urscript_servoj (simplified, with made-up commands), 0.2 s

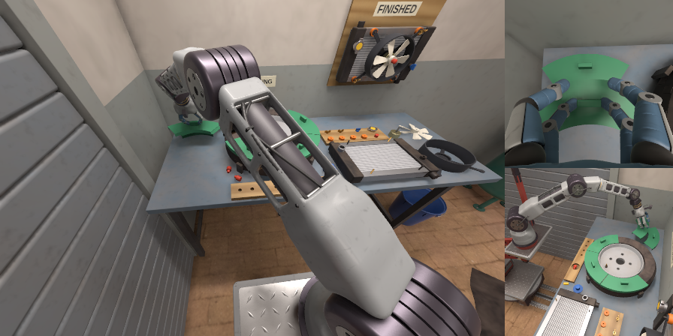R joints -31 60 51 -24 43 136, 1072 383 129, 53 -1 -85, -1 -100 0, 56, tips 18 -36 146, 18 36 147, -18 25 151, -18 -25 151. Torso joints 379. Base. Camera 303 181 551, 69 -8 -72, -11 -99 0
servoj([-0.5384, 1.0407, 0.8969, -0.4208, 0.7582, 2.3661])
rq_move(143)
set_thumb([0.018, -0.036, 0.146])
set_index([0.018, 0.036, 0.147])
set_middle([-0.018, 0.025, 0.151])
set_ring([-0.018, -0.025, 0.151])
set_torso([0.379])
set_base([0.000, 0.000, 0.0000])

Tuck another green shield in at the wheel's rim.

servoj([-0.4909, 0.9987, 0.8950, -0.3801, 0.7959, 2.2880])
set_middle([-0.018, 0.005, 0.145])
set_ring([-0.018, -0.005, 0.145])
set_base([0.000, 0.000, 0.0002])
